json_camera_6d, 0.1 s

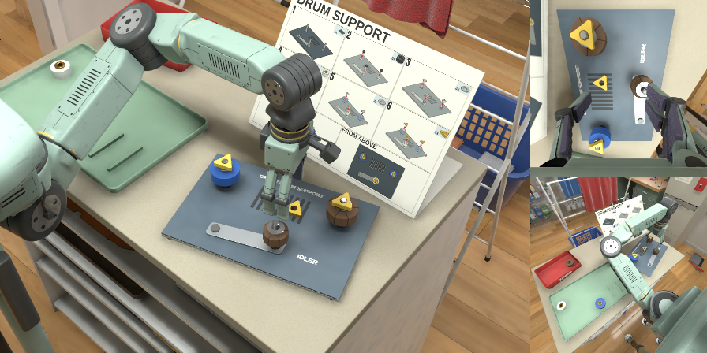R 39 26 1167, 0 68 73, -41 67 -62, 86. Base. Camera 980, 0 -68 -73
{"arm": {"position": [0.039, 0.026, 1.167], "rotation": [0.910, 0.304, -0.281, -0.414, 0.665, -0.621], "gripper": 0.086}, "base": [0.000, 0.000, 0.000]}

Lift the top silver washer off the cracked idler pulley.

{"arm": {"position": [0.025, 0.050, 1.145], "rotation": [0.909, 0.305, -0.282, -0.416, 0.663, -0.623], "gripper": 0.086}, "base": [0.000, 0.000, 0.000]}
